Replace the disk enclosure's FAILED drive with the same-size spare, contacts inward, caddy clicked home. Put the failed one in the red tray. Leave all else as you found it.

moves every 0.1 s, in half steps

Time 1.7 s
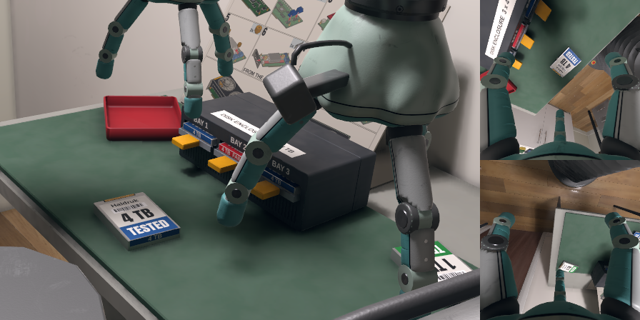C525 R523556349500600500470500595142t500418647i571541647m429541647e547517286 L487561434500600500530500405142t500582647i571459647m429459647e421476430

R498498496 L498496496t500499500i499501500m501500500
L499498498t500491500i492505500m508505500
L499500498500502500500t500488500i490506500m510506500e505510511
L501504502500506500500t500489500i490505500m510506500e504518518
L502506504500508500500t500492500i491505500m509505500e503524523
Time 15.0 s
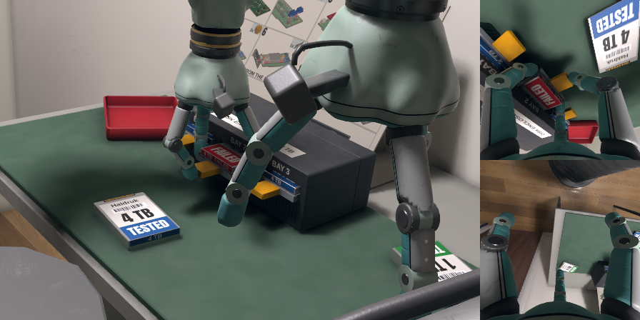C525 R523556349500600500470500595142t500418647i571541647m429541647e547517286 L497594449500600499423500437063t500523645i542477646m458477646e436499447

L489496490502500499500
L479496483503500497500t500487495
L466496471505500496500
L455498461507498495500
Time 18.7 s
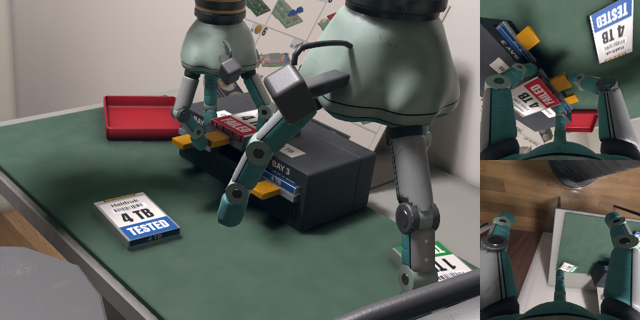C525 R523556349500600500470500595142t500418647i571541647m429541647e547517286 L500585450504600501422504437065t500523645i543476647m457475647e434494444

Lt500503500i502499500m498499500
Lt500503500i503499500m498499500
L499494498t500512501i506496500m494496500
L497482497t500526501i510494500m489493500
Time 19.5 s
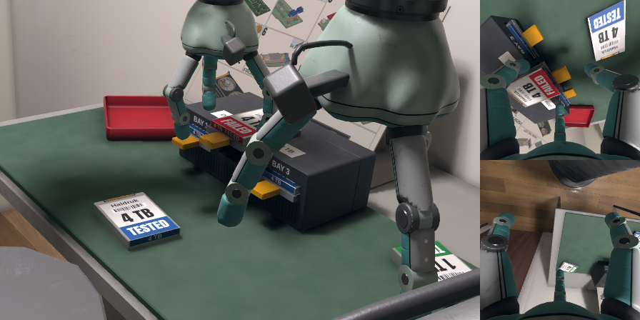C525 R523556349500600500470500595142t500418647i571541647m429541647e547517286 L500578450504600502426504433098t500552647i552471647m448470647e432491442

L533476525499432503500i494503500m505503500
L547490536497412503500m505503500
L550494539496400502500
L550494539496400502500
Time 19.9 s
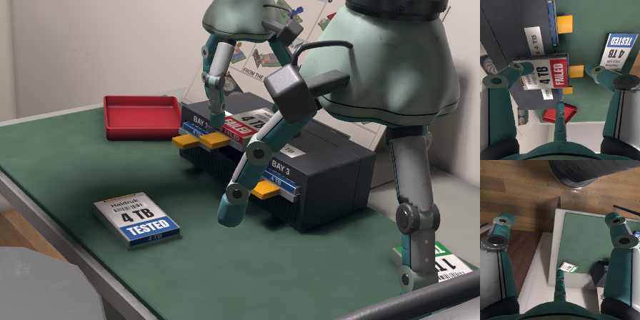C525 R523556349500600500470500595142t500418647i571541647m429541647e547517286 L507575456501600501465502406090t500552647i546473647m454473647e442489440

L547498538498408501500
L536510528500428500500
L522526516500450500500
L510530507500474500500
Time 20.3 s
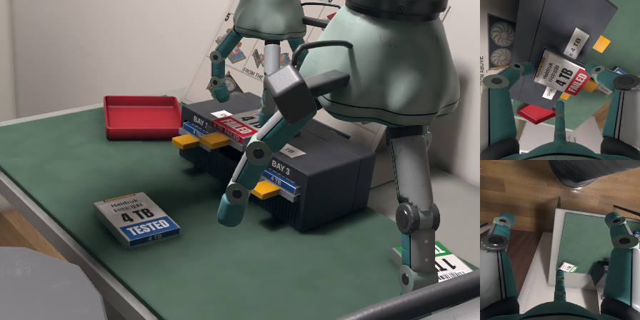C525 R523556349500600500470500595142t500418647i571541647m429541647e547517286 L514577462500600500512500401089t500552647i546473647m454474647e451491439

L501526502
L497514499
L497508497
hold
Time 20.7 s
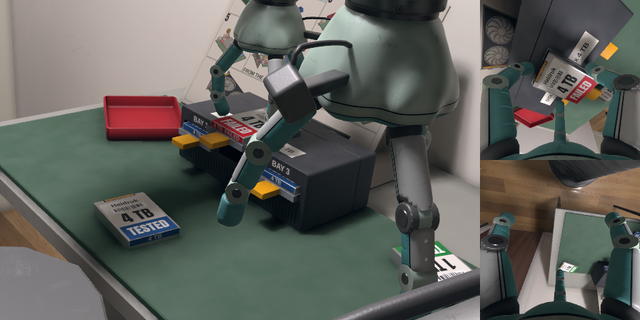C525 R523556349500600500470500595142t500418647i571541647m429541647e547517286 L514581462500600500517500401089t500552647i546473647m454474647e453493440

L498500496
hold
hold
L498502496t500497500i496503500m504502500
L500506496
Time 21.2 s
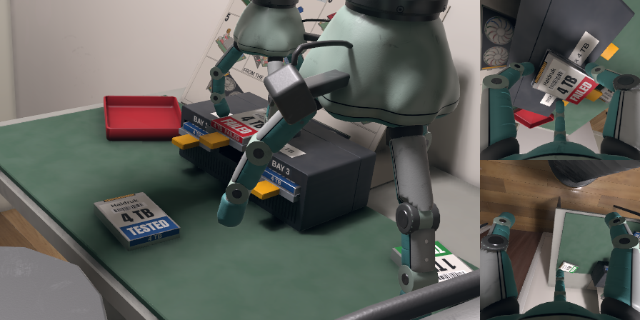C525 R523556349500600500470500595142t500418647i571541647m429541647e547517286 L514582462500600500516500401088t500552647i545474647m455474647e453493440

Lt500496500i496502500m504502500
Lt500495500i496502500m504502500
Lt500495500i496502500m500500499
Lt500501500i496502500
Lt500499500i499501500m501501500
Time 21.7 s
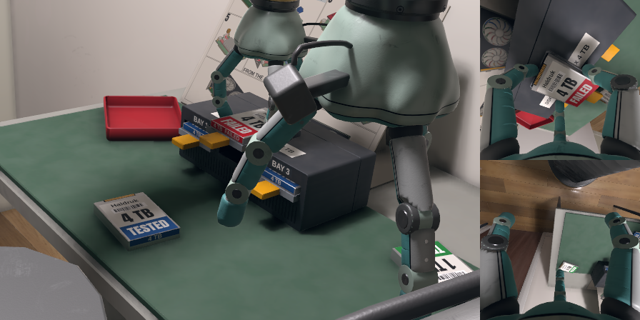C525 R523556349500600500470500595142t500418647i571541647m429541647e547517286 L515583462500600500516500401079t500548647i540477647m458475646e453494440

Lt500493499i493504499m508505499
Lt500493499
Lt500493499i492505499m508505499
Lm508505499
Li493504499
L499498498
L502496499t500493499i492504498m508506499
L503488501t500492499i491505498m510506499
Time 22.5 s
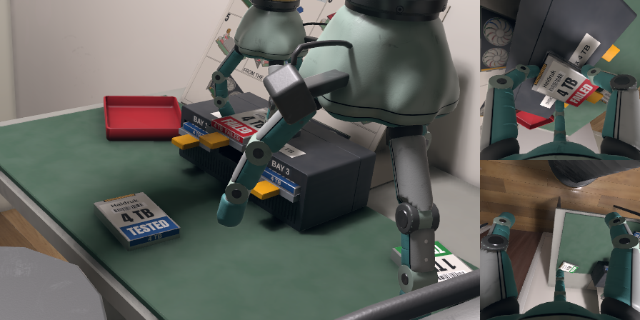C525 R523556349500600500470500595142t500418647i571541647m429541647e547517286 L515582462500600500517500401074t500546646i537478646m459476646e453494440

L502474499t500491499i490506499m511507499
L499456498500498500500t500490498i490506498m513508498
L495442502500496500500t500489498i489507498m513509498
L479450518500490500500t500488498i487507497m514509497
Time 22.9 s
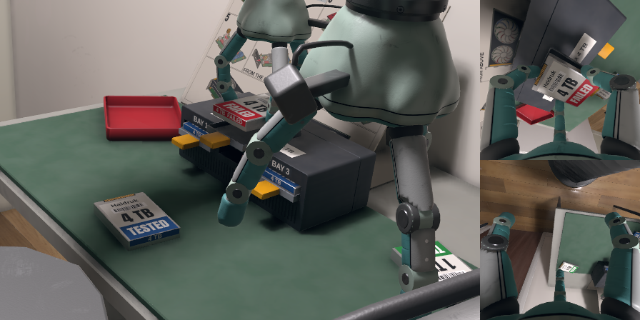C525 R523556349500600500470500595142t500418647i571541647m429541647e547517286 L515576463500600500518500402072t500545646i537479646m461477646e453492439

L460470539500484500500t500487498i486508497m515510497
L439490564500476500500t500486498i485508497m516511497
L422500582500468500500i484509496m518512496
L415502590500460500500t500485497i483510495m519512495
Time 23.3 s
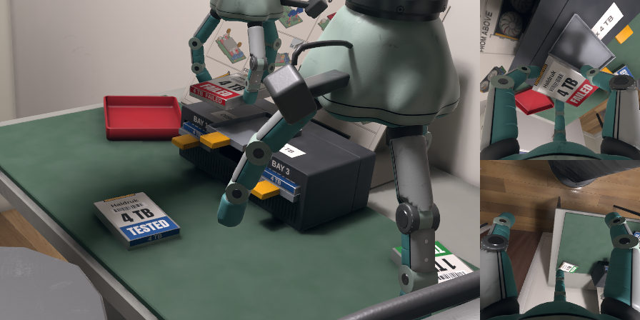C525 R523556349500600500470500595142t500418647i571541647m429541647e547517286 L504574475500600500533500405072t500544646i536479646m461477646e446492441

L411502591500454500500t500484497i482510495m520513495
L413500591502450499500t500483496i481511494m521514494
L411500591503448501500
L413502591501450502500
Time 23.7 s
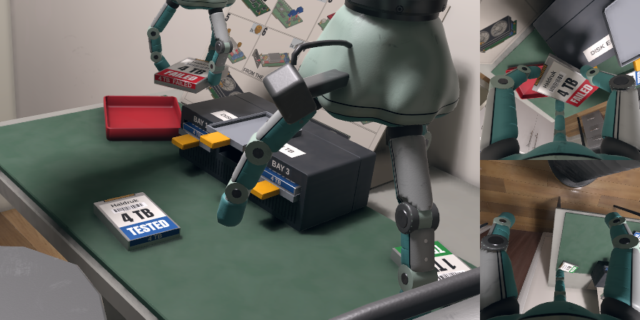C525 R523556349500600500470500595142t500418647i571541647m429541647e547517286 L489575491501600500559500419071t500544646i536479646m461477646e438496445

L413508591501452502500
L420528585500454500500
L426550576502458499500
L442572556500464500500
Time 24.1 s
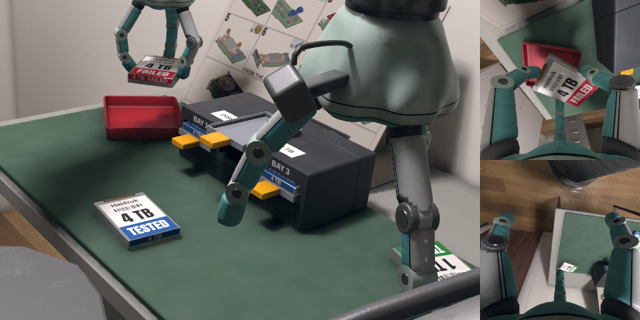C525 R523556349500600500470500595142t500418647i571541647m429541647e547517286 L476582507501600500579499439071t500544646i536479646m461477646e435505449

L460582537501472502500
L479570516501482502500t500482496m522515494
L491548504503490501500
L498522496
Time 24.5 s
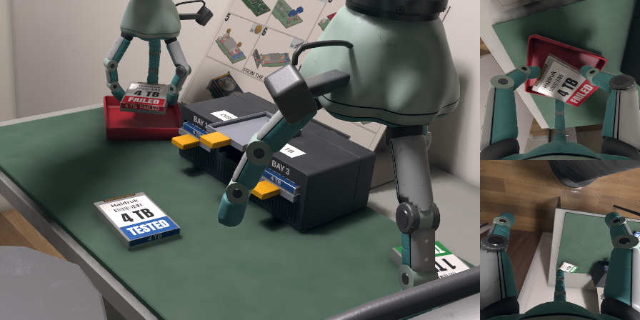C525 R523556349500600500470500595142t500418647i571541647m429541647e547517286 L472594511500600500585500448071t500544646i536479646m461477646e436513453

L498508495
L498500495
hold
hold
hold
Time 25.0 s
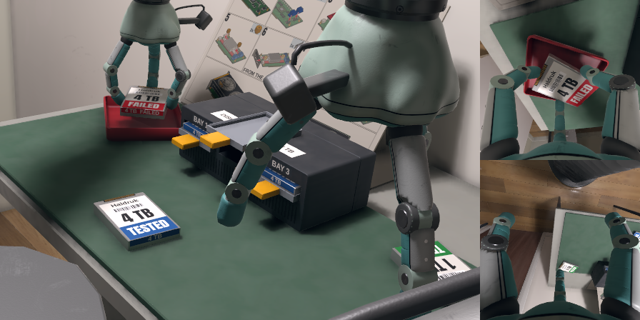C525 R523556349500600500470500595142t500418647i571541647m429541647e547517286 L472595511500600500585500448071t500544646i536479646m461477646e436514453

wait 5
L498494495
hold
hold
L496504495
L495516493i481511495m521516493
L495530493498500501500
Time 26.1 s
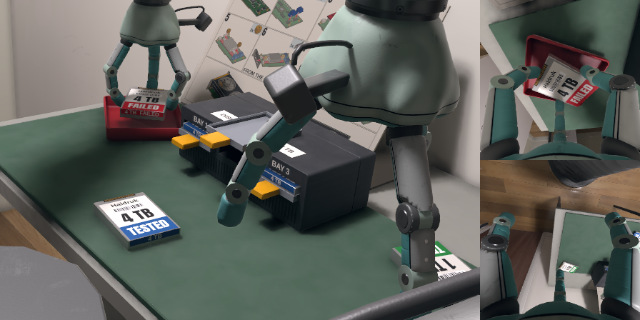C525 R523556349500600500470500595142t500418647i571541647m429541647e547517286 L472595510500600500585500448071t500544646i536479646m461477646e435515453

L496534495
L497528497
L498516496
hold
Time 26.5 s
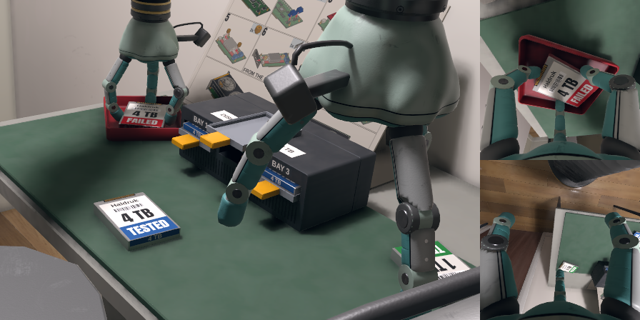C525 R523556349500600500470500595142t500418647i571541647m429541647e547517286 L472602510499600499585500448071t500544646i535479646m460477646e436518454

L498496495
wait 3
Lt500491498i491506498m511508498
Lt500499500i499500500m500500501
Lt500501500i501499500m499499500
